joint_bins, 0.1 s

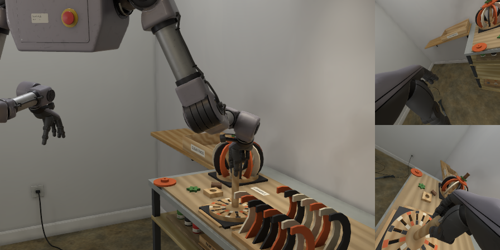R joints -9 26 91 45 -47 -31, 413 -388 177, 2 2 -100, 92 38 2, 18, tips 15 29 124, 22 62 126, 5 63 125, -12 43 56, -28 40 51. L joints -20 14 117 9 -59 7, 372 324 259, 0 0 -100, -100 0 0, 96, tips 15 12 123, 26 -105 124, 5 -106 125, -16 -106 122, -40 -102 103. Torso joints 789. Base. Camera -1172 -693 697, 93 28 -21, 29 -96 0

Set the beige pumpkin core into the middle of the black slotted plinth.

127 115 126 79 130 185 8 128 128 128 128 128 128 128 128 128 128 128 128 128 128 128 128 128 128 128 128 128 255 128 128 128 128 128 128 128 128 128 128 128 128 128 128 128 128 128 128 128
